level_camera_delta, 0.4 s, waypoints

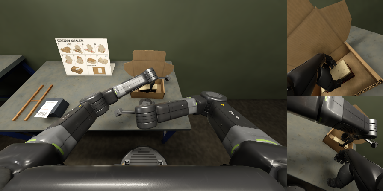R -2 488 239, 0 100 0, 6 0 100, 63, tips 15 8 124, 21 85 125, 4 86 125, -13 86 121, -27 88 109. L 56 550 495, 0 100 0, -5 0 -100, 44, tips 15 -18 124, 21 -77 125, 4 -78 125, -13 -73 122, -28 -74 109. Base. Head 0 52. Camera 616, 0 81 59, 100 0 0

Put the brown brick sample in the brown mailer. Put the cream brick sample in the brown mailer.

R500500500500500500501t500500500i500500500m500500500r500500500l500500500 L499531501500500500484t501474494i500516497m500510497r500500501l500500500 E499500
